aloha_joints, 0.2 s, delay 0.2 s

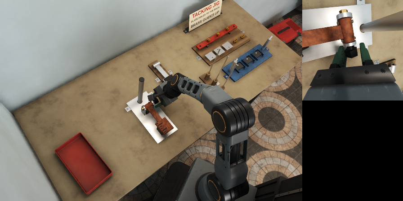R joints 40 23 112 41 39 -140, 461 -235 50, 43 19 -89, 86 -40 33, 38. Torso joints 414. Base. Camera 295 303 1088, 16 -45 -88, -88 -47 8
[0.700, 0.409, 1.954, 0.720, 0.687, -2.440, 0.40, 0.414, 0.000, 0.000, 0.000]

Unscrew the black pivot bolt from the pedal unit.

[0.639, 0.741, 1.408, 0.260, 1.469, -1.790, 0.41, 0.414, 0.000, 0.000, -0.001]
